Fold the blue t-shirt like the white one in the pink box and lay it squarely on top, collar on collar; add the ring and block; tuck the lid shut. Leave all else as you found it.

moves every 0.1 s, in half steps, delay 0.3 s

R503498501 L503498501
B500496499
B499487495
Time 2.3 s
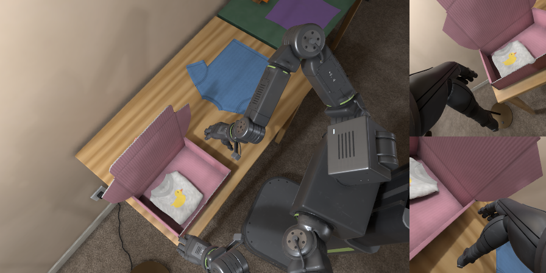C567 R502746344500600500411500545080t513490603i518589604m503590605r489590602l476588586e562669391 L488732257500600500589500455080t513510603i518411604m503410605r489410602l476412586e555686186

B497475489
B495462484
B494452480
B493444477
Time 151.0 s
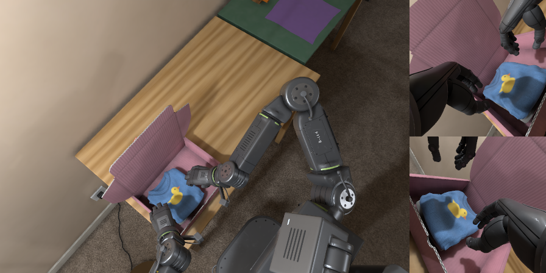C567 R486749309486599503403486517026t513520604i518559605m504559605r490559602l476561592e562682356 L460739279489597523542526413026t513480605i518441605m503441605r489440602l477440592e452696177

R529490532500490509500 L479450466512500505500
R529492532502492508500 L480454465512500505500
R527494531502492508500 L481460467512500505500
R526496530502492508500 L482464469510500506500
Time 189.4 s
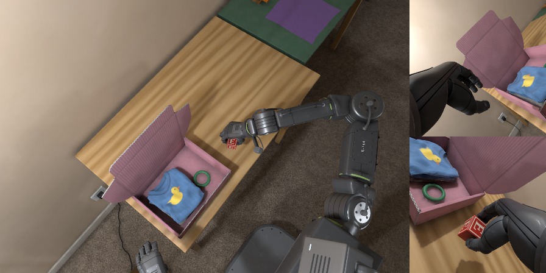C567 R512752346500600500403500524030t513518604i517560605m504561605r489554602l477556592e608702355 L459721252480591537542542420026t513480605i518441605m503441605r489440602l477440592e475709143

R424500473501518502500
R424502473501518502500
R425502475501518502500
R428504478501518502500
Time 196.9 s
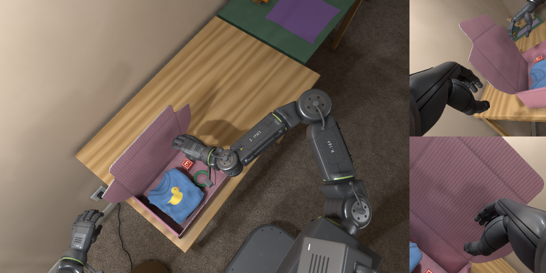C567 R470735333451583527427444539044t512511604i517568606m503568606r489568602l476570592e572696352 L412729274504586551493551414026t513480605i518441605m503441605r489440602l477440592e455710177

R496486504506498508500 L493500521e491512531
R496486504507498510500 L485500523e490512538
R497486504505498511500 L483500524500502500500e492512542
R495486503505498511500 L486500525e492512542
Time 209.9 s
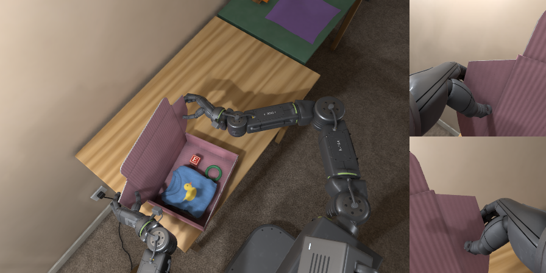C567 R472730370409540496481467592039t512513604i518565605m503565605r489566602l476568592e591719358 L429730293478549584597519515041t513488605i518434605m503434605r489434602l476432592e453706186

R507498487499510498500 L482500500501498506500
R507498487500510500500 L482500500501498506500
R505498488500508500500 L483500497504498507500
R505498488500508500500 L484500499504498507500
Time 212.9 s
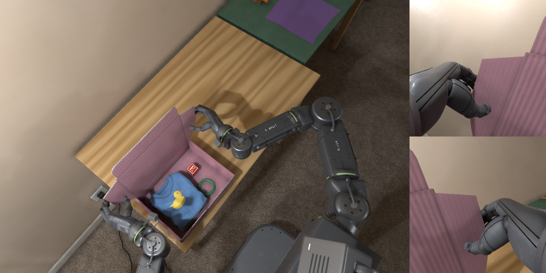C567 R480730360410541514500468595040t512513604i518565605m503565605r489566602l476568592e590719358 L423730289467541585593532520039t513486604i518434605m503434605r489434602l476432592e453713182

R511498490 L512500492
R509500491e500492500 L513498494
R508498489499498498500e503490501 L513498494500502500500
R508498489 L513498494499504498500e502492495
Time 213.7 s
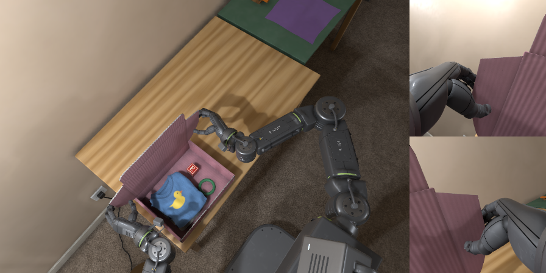C567 R483730356410542512498468595040t512513604i518566605m503565605r489566602l476568592e592718358 L427730287469542585593531519040t513487604i518433605m503434606r489434602l476432592e454712180

R504498487499494498500i500498500 L514498497499504498500
R504498487499496498500 L514498497498504496500i500503499
R504498487498496496500 L515498499498504496500
R504498487497496499500i500498500 L513498500499506498500i500503500
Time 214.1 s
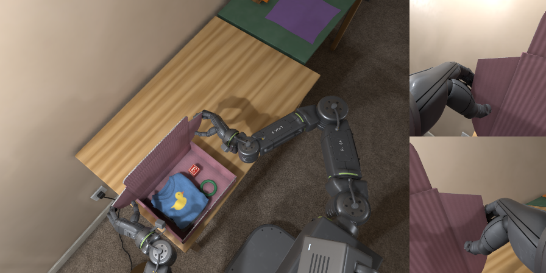C567 R484730354410543508494470595040t512513604i518567605m503565605r489566602l476568592e593718358 L429730286473543586594530515041t513487604i517433605m503434605r489434602l476432592e454712178

R504498489497496499500 L511498499
Ri500498500 L506498499
Li501503500
Ri500497500
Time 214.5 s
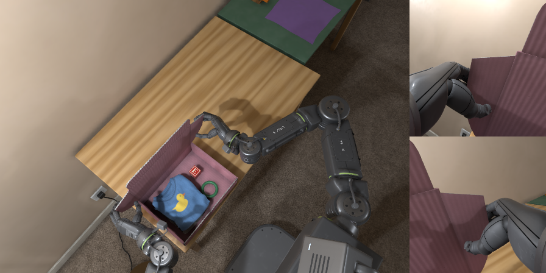C567 R485730352410543506492471596040t512513604i517566605m503565605r489566602l476568592e594717358 L431730286475544587595529513040t513487604i517434605m503434605r489434602l476432592e455712177

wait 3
R498498496t500497500i501499500m500503500r500502500l500503500 L504498503t500503500i501501500m500498499r500498500l500498500
R497498495 L506498504i501500501m500498500
Ri501500500m500503500r500503500 Li501499501m500498500r500498500l500498500
R496500493t500497500i501502500m500503500r500504500l501503500 L507500505t500503500i500498500m500497500r500497500l500497500
Rr500503500 Li500499500
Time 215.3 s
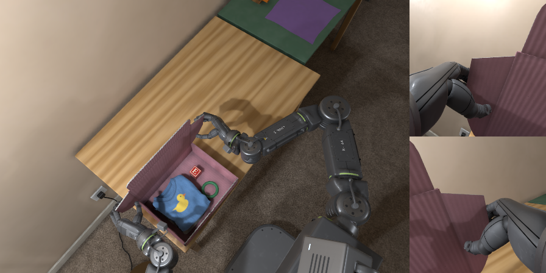C567 R485730352410544505492472596042t512512604i517567605m503567605r489567602l476569592e594717358 L431730286476543587595529512042t512488604i518433605m503433605r489433602l476431592e455712177

R496500493t500495500i501503500m500504500r500504500 L507500505t500505500i500497500m500495500r501495500l501498500
R496498493502500499500t500498500i501500501m500502500r500502500l500501500 L507498505t500503500i501500500m500498500r501497500l501498500
R496498493t500495500i501503501m500505500r500505500l500504499 L507498505t500505500i501498500m500495500r500495500l501497500
R496498493t501498500i501499501m500502500r500502500l500503499 L507498505498500501500t500503500m500497500r500498500l500497499
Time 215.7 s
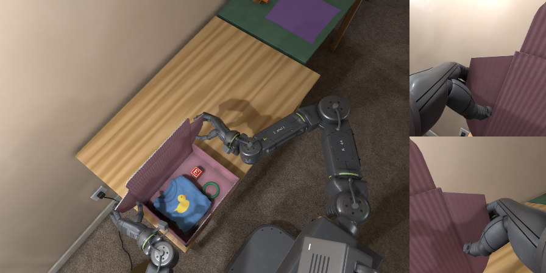C567 R484730351410544505492472596050t512509604i517573605m503570605r489571602l477573592e593717358 L432730286476543587595528513050t512491604i517427605m503430605r489430602l476428592e455712178

R496498493t501494500i502501501m500506500r500505500l500505498 L507500505t500505500i502498501m500495500r500495500l500495498
R496498491t500497500i502498501m500503500r500502500l500502499 L507500505t500502500i502501501m500498500r500498500l499496499
Rt500494500i502501501m500506500r500505500l500505498 L508500507t500505500i502499501m500495500r500495500l499494498
R495500489r500504500l500503499 Li502502502l499495498
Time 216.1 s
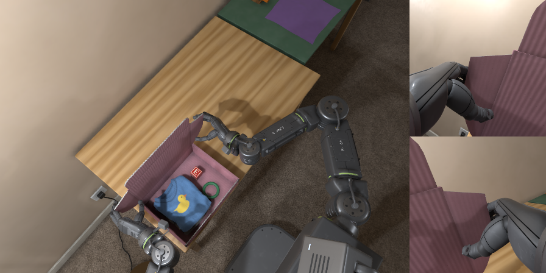C567 R484730351410544505492472596061t513504604i517580605m503575605r489576602l477577591e593717358 L432730287475543587595528513062t512497604i517420604m503424605r490424603l478425592e454712178

Ri502497502
Ri502493502 Li503507503
Ri502490503 Li503511503
Ri502488503 Li503513503
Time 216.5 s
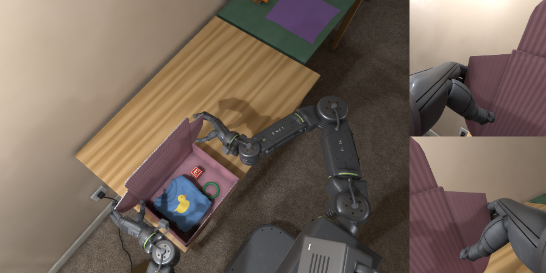C567 R484730351410543506492472596073t513498604i517587604m503580605r489580602l477581589e593717358 L432730287475543587595528513072t512501604i517412604m503420605r490420603l476419589e454712179

Ri503488503 Li503514503
R494498492i503487502 Li503513503
R495498494i503486502 Li503513502
R499498498i503487502 L503500501
R504498503504500498500t500498500i503492502m500502500r500502500l500502499 L497500495t500503500i503510502m500497500r500497500l500498499
R507498505i502494502 L493500490497500504500i503507502
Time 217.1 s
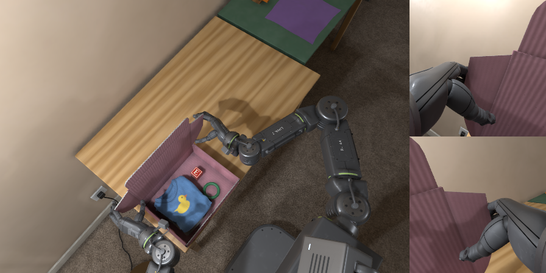C567 R484730351410543505493473596070t513498604i517581605m503581605r489581602l477581589e593717358 L432730287475543587595528513070t512502604i517419605m503420605r490420603l476418589e454712178

R508498507504502500500 L492498488t500502500i502504502m500498500
R505498506t500497500i501501501m500503500r500503500l500503499 L491498491499498503500t501502500i501498501m500497500r500497499l500498499
R504500507t500498500i500503501m500502500 L492498493i501496500l500498499
R497500508t500496500i500507499m500504500r500504500l500504498 L489500501t500504500i501493499m500496500r500496500l500497498
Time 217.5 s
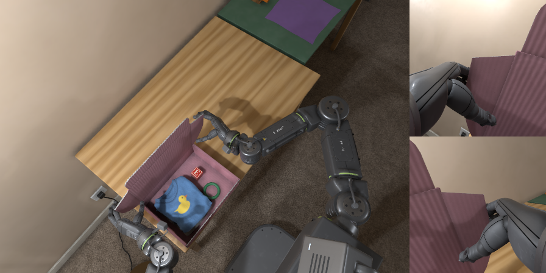C567 R485730352410543506493472596071t513496604i519576607m503582605r489583602l477582589e594718358 L431730286475543587595529513071t512505604i520425607m503417605r490417603l476417589e455712177

R490498512t500498500i500506499l500502499 L487500506i498492498e497496508
R482498513t500496499i499509497m500505500r500504500l500503498 L482500513t500504499i497491497m500496500r500496500l500496498e496494513
R479498515i498507498 L481498516e496494518
R479500512 L482498518e496496522
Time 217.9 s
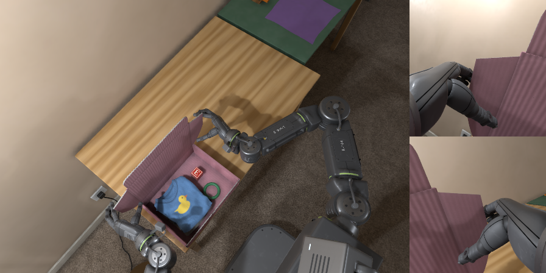C567 R484730354410543507493471595080t512491604i520584606m503587605r489587602l477586587e594718358 L428730286474543586595529514080t512509604i520416606m503413605r489412602l477416588e455712177

R483498511 L486498516
R484496508 L487496515
R484498508 L492498515
R485498505 L492498515
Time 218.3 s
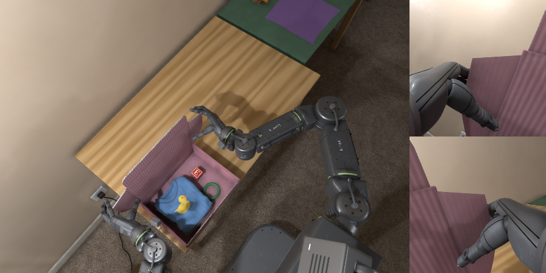C567 R480730356410543507493471595080t512489603i518589604m503590605r489590602l477585587e591718358 L425730289474543586595529514080t513511603i518415605m503411605r489410602l476412586e454711180

R486500503 L493498513
R491498500 L497498508
hold
hold
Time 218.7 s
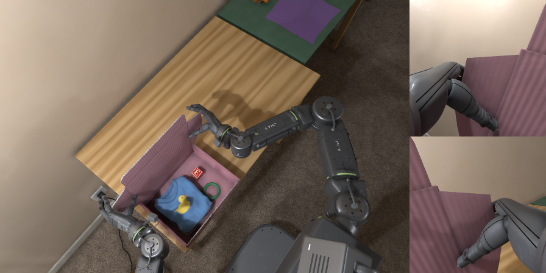C567 R477730358410543507493471595080t512489603i518589604m503590605r489590602l477585587e589718358 L423730292474544586595529513080t513511603i518415605m503410605r489410602l476412586e453711183

hold
R499500498 L503498501
R498500496
R497500495 L504500503
R497498495 L504500504
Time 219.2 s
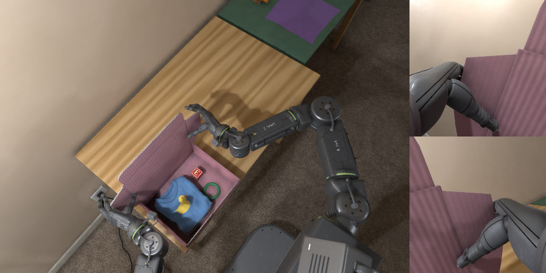C567 R476730358410543507493471595080t512489603i518589604m503590605r489590602l477585587e588718358 L423730292474543586595529514080t513511603i518415605m503410605r489410602l476412586e453711183

hold
R498498496t500503501m500497500r500498500l499501500 L504498503t500497501i500498500m500502500r500502500l500502501
Rt500507502i500497501m500498500r500494500l499499501 Lt500495501i499500500m500501500r500507500l500505503
R498498496500502500500t500514503i500493502m500496500 L503498501500498500500t500492502i500503501m500502500
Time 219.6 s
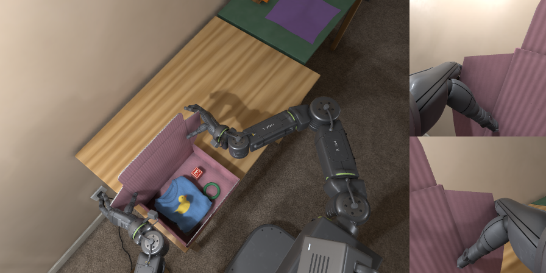C567 R476730357410543507493471595080t512489603i518589604m503590605r489590602l477585587e587718358 L424730293474543586595529514080t513511603i518415605m503410605r489410602l476412586e453712184

Rt501518504i500490503m500496501 Li500504501
Rt501508502i500496502m500499501 L504498503t501493502i500507501m500504500r500504500l500504502
R499498498500502500500t501503501i500497501m500497500r500496500l500497502 L504498503500498500500
R498498496t500501500 Lt500495501m500503500r500503500
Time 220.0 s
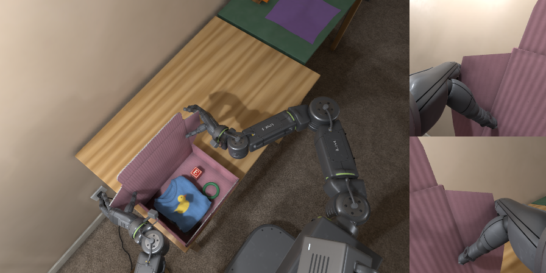C567 R475730357410543507494471595074t512498605i517584606m503586605r489584602l476584588e586718358 L424730293474543586595529514079t512506604i517416606m503412605r489417602l476417588e453712184

R498498496503504501500t500502500 L504498503
Rt500504501i500498500 L504498503499498503500
R500500496t501506501 L504498503499496503500t501497501
R499500494502502499500t501507501i500498500m500499500
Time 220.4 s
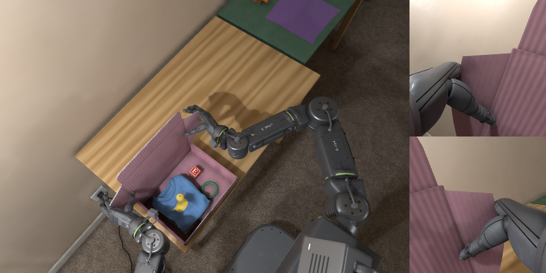C567 R475730357410543508495471596071t512499606i517581607m503583606r489580602l476581589e586719358 L424730294473543586595529515072t512503605i517421606m503416605r490420602l476420590e453712185

Rt501507501 L504500503
R497498495502504499500i500498501 Lt500498500
Rt500504501 L504500503498498501500t500499500
Ri501497500 L504498503498496501500
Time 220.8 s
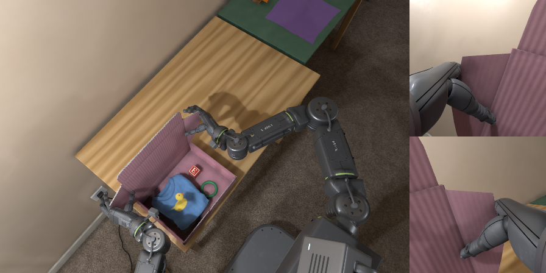C567 R475730357410543509496471596066t512502606i517580606m503582605r489580602l476581589e585719358 L424730294472543586594529516071t512502606i517420606m503416605r490420602l476420590e453712186

R497498495502502499500t500504500i501496500m500499500
R497500495502504499500t501506500 Li501501500
Rt501507500m500499500 L506500504499498503500t500497501
Rt501507501i500498501 Lt500496501i501502501
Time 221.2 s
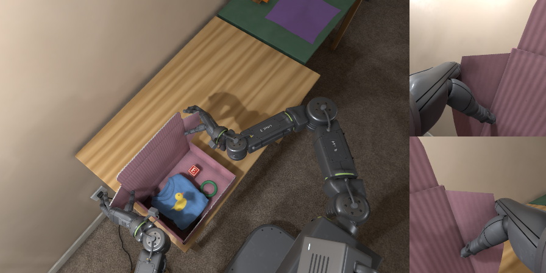C567 R475730357410543510497471596063t512503606i517578607m503582605r489580602l476581589e585719358 L424730294471543585594529517071t512502605i517420606m503416605r490420602l476420590e453712186

R498498496502502499500 L506498504499498503500m500501501
Rt501504501i500497501 Lm500501500
Rt500505500i500496500m500499500 L504498504498498501500i500503500m500501500
Rt501506500
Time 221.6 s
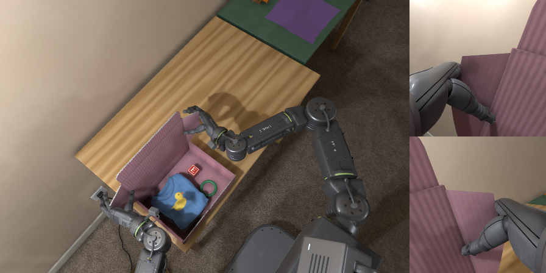C567 R475730357410543511498471596061t512506607i517578607m503581605r489580602l476581589e584719357 L424730294471543585594529518069t512500606i518420606m503416605r490420602l476420590e453712186

Rt501507500i500497500
Lt501498500
R498498496502502499500 L504500503499494503500
R495500498502504499500 L503500501499490503500
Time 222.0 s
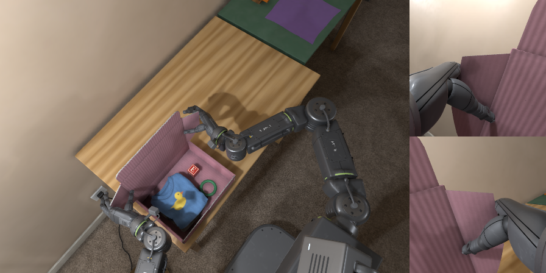C567 R475730357410543511498471596057t512508607i517575607m503580605r489580602l476581589e584719357 L424730294470543585594528518067t512499606i517422606m503417605r490420602l476420590e453712187

R495500498502506499500e481492498 L501500502499486503500
R495500498502506499500t500507499i500496500m500497500r500497500l500497501e480494496 L502500504498486501500e497496526
R495500498502506499500 L502500504498486501500
R495500498502506499500t500507499i500496500m500497500 L504500504498486501500t500498501i500503501
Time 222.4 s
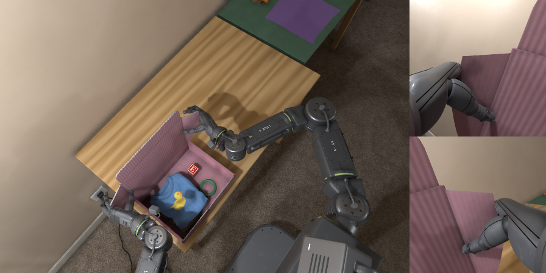C567 R474730357411543512500472596056t512509607i517575607m503580605r489580602l476581589e583719357 L423730294466543584593529524067t512499606i517422606m503417605r490420602l476420590e452712188

R496500497504506498500t501507499i501496500m500497500r500497500l500498501 L504502503497484504500i500502501
R496500497504506498500t500507499 L506502504498484501500e498494532
R496500497502506499500 L508502507498486501500e502462539
R496500497502506499500t500509497i500492498m500494499r500494500l501494501 L505502506498486501500t500501500i500499500m500499500e506432544
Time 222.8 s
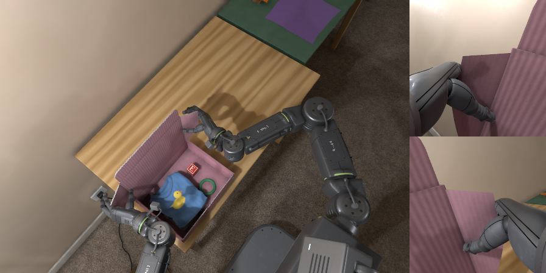C567 R474730358411543514502472596049t512512606i517572607m503577605r489577602l476578590e582718357 L423730294460543581591528530067t512500606i517422607m503417605r490420602l476420590e452712192

R498500496t500512497i500489498m500491499r500491500l501491501 L504500503e508440538
R500502496t501512497i500489498m500490499r500491500l500492500 Le506464526
R498502492t500509498i500494499m500492500r500491500l500491500 L504500500t500498500
R500502491t500504499i500499500m500496500 L507500501t500496501i500502500m500501500e504486516
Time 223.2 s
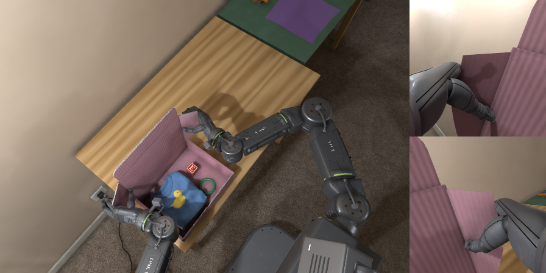C567 R474730358412543517504471596034t512519604i517563605m503569605r489569602l477569592e580718357 L423731294454543578589528537069t512500606i517420607m503417605r490420602l476420590e453703197

R499500489t499500500i500502500m500499500 L510502502499498503500t500495501e504480518
R501500488t499497501i500503501m500502501 L513502503t501495501e507472523
R500500487t500496501i500503501 L515500504e509468522
R500502487t501493501i500503501r500504500l500505500 L515500504t500498500e510466524
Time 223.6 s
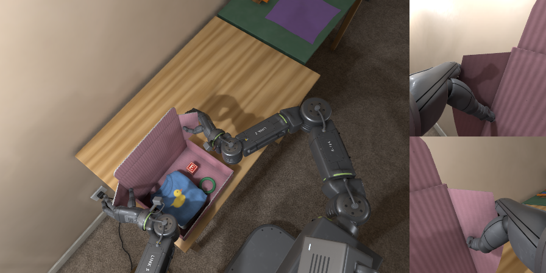C567 R474731357412543517505471596028t512521603i517561605m503563605r489562602l477563592e580718357 L424731294453543577588529537066t512498606i517421606m503417605r490420602l476420590e453700198

R501502484t501493501i500503500m500502500r500506500l500506500 L515502504e507474519
R500502487t500495500i500503499r500505500 Le505482515
L508500503
L506500504497500499500
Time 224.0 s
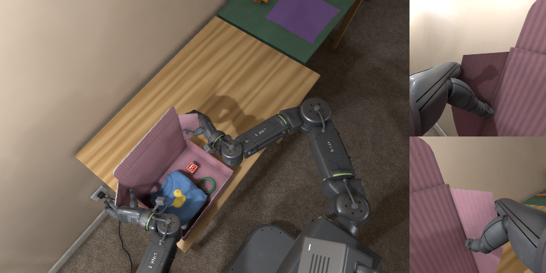C567 R474731355412543518505471596038t513515605i517566606m503565606r489565602l477566592e579718357 L426731294453543577588529537062t513494607i517421606m503417605r490420602l476420590e455694200

hold
Ri501499501
R502500499500500500500i501498501 L502498499500500500500
hold
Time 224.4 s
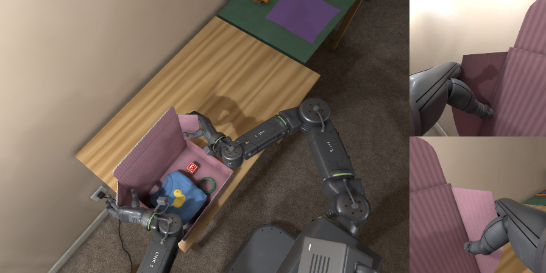C567 R474731354412543518505471596042t512512604i517569605m503567605r489567602l477568592e579719357 L426731294454544577588529537062t513494607i517421606m503417605r490420602l476420590e455693201

Ri500498500 Lt500498500i500503500m500502500r500502500l500501501
Ri500498500 L503500501
Li500503500
Lt500499499m500501500r500501500l500501500
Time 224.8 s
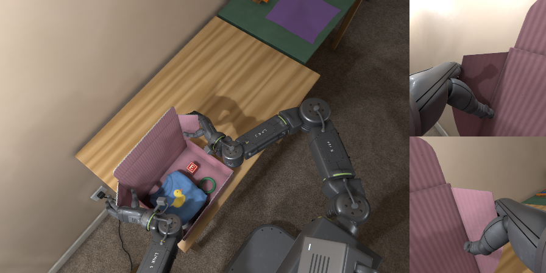C567 R474731354412543517505471596042t512512604i518567606m503567605r489567602l477568592e579719357 L426731294454543577589528537059t513492607i517423606m503419605r490422602l476421590e455693200

Ri499499500 Li501502500m500501500r500501500
Lt500499499i501502500m500502500r500502500l500501501
Lt500498500i500503500m500503500r500503500l500502501
Lt500497500i500504500m500503500r500503500l500503501
Li500504500m500503500r500503500l501503501
Lt500497499
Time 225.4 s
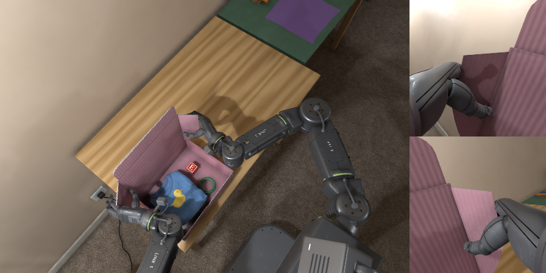C567 R474731354412543517505471596041t512512604i517566606m503567605r489567602l477568592e579719357 L426731294454543577589528537055t513491606i518425606m503421605r490424602l476422591e455693200

Li500503500m500502500r500502500l500502500
Ri501500499 Lt500497499i500504500m500503500r500503500l500503500
Lt500494498i500508499m500507499r500507500l500506500
Lt500493499i500508499m500508500r500508500l500507500
Rt500499500l500501500 Lt500493499i500508499m500507500r500508500l499505500
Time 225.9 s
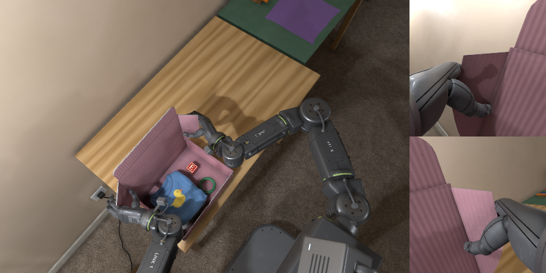C567 R474731354412543517505471596041t512512604i517566605m503567605r489567602l477568592e579719357 L426731294454543577589528537047t513486605i517429606m503425605r490428602l477427592e455693200

Rt500497500i500502501m500503500r500502500l500503500 L505500502498502501500t500497500i500504500m500504500r500504500l500503500
R499500494500498500500t500499500i500501501m500501500r500501500l500501500 L511500504498504501500t500501500i500501500r500501500l500501500e497510499
R500498491t500495500i500505500m500504500r500505500l500504500 L515500504500506500500t500510500i500493500m500496500r500493500l500494500e496516496
R499498489502496499500t500499500i500502500m500501500r500501500l500502500 L517500503501508502500t500508500i501495500m500497500r500494500l500496500e495520494
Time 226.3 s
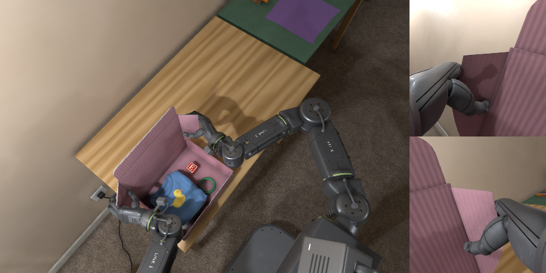C567 R474731354412543517505471596043t512511604i518567605m503567605r489568602l477570592e579719357 L426731294454544578589528536032t513480604i517437605m503433605r490437602l477434592e455693200

R499500489t500494500i499507500m500505500r500505500l500503500 L515500504501508502500t500508500i501495500r500495500l500496500e495518494
R499500489502498499500t500499500i499502500m500501500r501500500l500503499 L515500504498508501500t500505500i501497500m500498500r500497500l500495500e496518496
R498500487500498500500t500495500i500506500m500505500r500505500l500504499 L515500504498508501500t500507500i500494500m500496500r500495500e496516491
R496500488500496500500t500498500i500501500m500501500r500501500l500501499 L515500504498510501500r500496500l500495499e496518493
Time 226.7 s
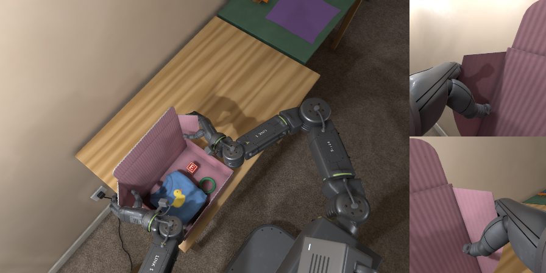C567 R474731353411543515502471596053t512507604i517574605m503572605r489572602l477574592e580719357 L429731294458543580590528532046t513489604i518430605m503431605r490431602l477429592e454696198

R497500490t500494500i500506500m500506500r500506500l500505498 L516500505500510500500t500505500i500495500m500496500r500496500l500498499e496518493
R497500490502496499500t500497500i500503500m500502500r500501500l500503499 L514500506500508500500t500505500i500495500m500497500l500498499e496516491
R497500490t500494500i500506500m500506500r500506500l500504499 L514500506500508500500t500504500i500494500m500495500r500495500l500497499e496520497
R496500488t500497500m500502500r500502500 L514500506499506503500t500505500i500494500e496518496
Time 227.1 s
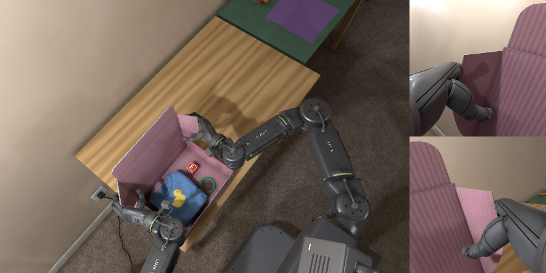C567 R474730351411543514501471596062t512503604i517580605m503576605r489576602l477578591e579718357 L432731295463544582592528527058t513495604i518423605m503426605r490426602l477424591e454699196

R496500488500498500500t500494500i501505499m500506500r500507500l500504498 L514500506499506503500m500495500r500495500l500497499e496514497
R496502488m500502499r500503500l500502499 L514500506498506501500t500506500i500496500m500497500r500496500l500497499
R497500490500496500500t501494500i501505499m500507500r500507500l500505497 L514502506500506500500m500495500r500495500l500496498
R496500488t501497500m500502500r500503500l500503498 L514502506500506500500t500505500i500496499m500497500r500496500e497512499
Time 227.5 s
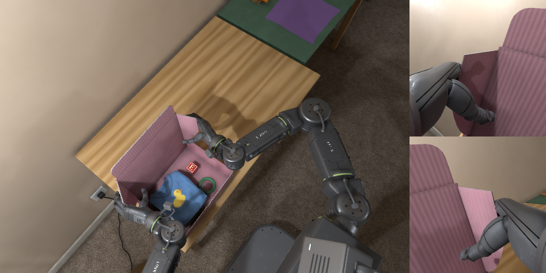C567 R473730350411543512499471596074t512497604i518586604m503581606r489581603l477581589e579719357 L434730296466543584593529523070t513501604i518415605m503421605r490420602l476420590e453702194

R496500488t500496499i500503499m500506500r500506499l499506497 L513500507500506500500t500504500i500498500m500495500r500495500l500496498
R496500488502498499500t500497499i500502499m500505500r500505499 L512500505500506500500t500505499i500496498m500493500r500494500l500494497
R495500489i500501499l499506497 L512500505500506500500t500504499r500495500
R495500489500498500500r500502500 L513500507498506501500m500496500r500497500
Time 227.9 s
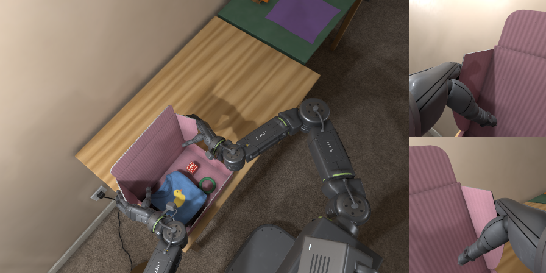C567 R473730348411543511498471596080t513492604i518591603m503585605r489586602l477582589e578719357 L436731297469543585594528520080t512507604i518411604m503417605r489415602l477417589e453703194

R496500491500498500500i500499500 L510500506i500501500
Ri500497501 Li500504502
Ri500495502 L505500502i500505502
Ri499493503 Li500507503
